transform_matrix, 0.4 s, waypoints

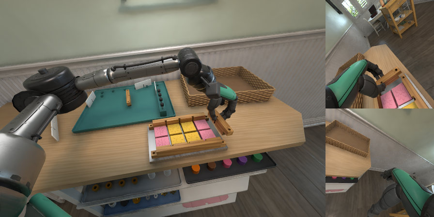R 444 -358 293, 0 0 -100, 100 0 0, 96, tips 15 -12 123, 21 106 124, 4 106 125, -13 107 122, -28 104 102. L 512 -2 95, 3 -3 -100, -51 86 -4, 13, tips 15 -32 124, 24 -60 125, 6 -59 125, -10 -42 56, -22 -41 51. Base. Head 23 29. Camera 169 36 386, 70 35 -63, 39 -92 -8
right matrix: -0.001 1.000 0.000 0.444 1.000 0.001 0.004 -0.358 0.004 0.000 -1.000 0.293; gripper: 0.096; thumb: 0.015 -0.012 0.123; index: 0.021 0.106 0.124; middle: 0.004 0.106 0.125; ring: -0.013 0.107 0.122; little: -0.028 0.104 0.102
left matrix: -0.860 -0.510 0.028 0.512 -0.511 0.859 -0.035 -0.002 -0.006 -0.044 -0.999 0.095; gripper: 0.013; thumb: 0.015 -0.032 0.124; index: 0.024 -0.060 0.125; middle: 0.006 -0.059 0.125; ring: -0.010 -0.042 0.056; little: -0.022 -0.041 0.051
base: 0.000 0.000 0.000
head: 0.408 0.503

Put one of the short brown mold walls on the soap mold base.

left matrix: -0.868 -0.494 0.043 0.513 -0.496 0.868 -0.029 0.000 -0.023 -0.046 -0.999 0.086; gripper: 0.000; thumb: 0.017 -0.048 0.118; index: 0.023 -0.053 0.122; middle: 0.006 -0.051 0.122; ring: -0.011 -0.042 0.056; little: -0.021 -0.041 0.052
head: 0.411 0.503
